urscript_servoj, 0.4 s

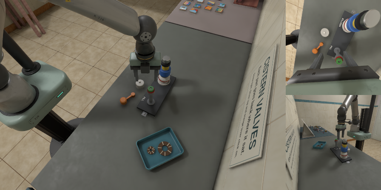R joints -33 35 3 90 -2 55 -80, 502 324 150, 0 0 -100, 89 46 0, 67. Torso joints 526. Camera 712 -33 646, -30 46 -83, 87 49 -4
servoj([-0.5719, 0.6051, 0.0572, 1.5717, -0.0408, 0.9646, -1.4022])
rq_move(100)
set_torso([0.526])

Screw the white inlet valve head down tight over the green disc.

servoj([-0.6020, 0.6405, 0.1304, 1.6705, -0.1078, 0.8351, -1.5537])
